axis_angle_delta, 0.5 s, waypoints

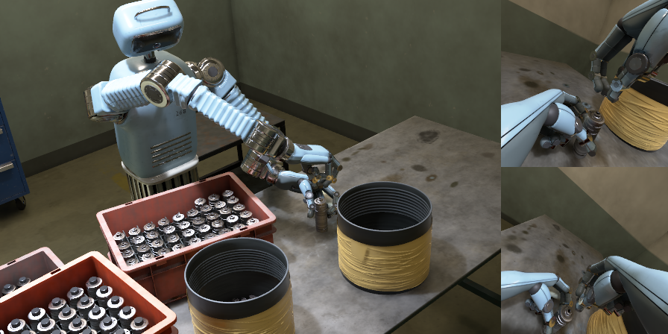R 642 145 953, 0 0 -100, 27 96 0, 9, tips 16 76 127, 25 101 128, 7 102 127, -9 63 62, -21 62 55. L 638 148 855, 71 -46 -53, -50 -86 8, 36, tips 16 -58 127, 26 -110 127, 7 -110 127, -9 -63 72, -20 -61 63. Camera 1718 -819 1793, -72 50 -47, 61 79 -10

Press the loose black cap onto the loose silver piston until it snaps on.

right position: 0.0 0.0 0.0; gripper: 0.0; thumb: 0.0 0.3 -0.1; index: 0.0 0.0 0.0; middle: 0.0 -0.2 -0.1; ring: -0.1 0.1 0.0; little: 0.1 -0.1 0.0
left position: 0.0 0.0 0.0; gripper: 1.8; thumb: 0.0 -0.5 0.0; index: -0.1 0.4 -0.1; middle: 0.0 0.4 -0.1; ring: 0.0 0.0 -0.4; little: 0.1 0.0 -0.3
